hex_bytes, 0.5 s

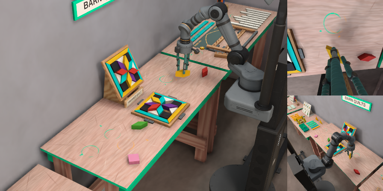R 254 1265 2204, -1 100 0, -14 0 99, 44. Base. Camera 1377, 0 55 83, 100 0 0

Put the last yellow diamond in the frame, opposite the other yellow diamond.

A6037279C816812C00B30800800800
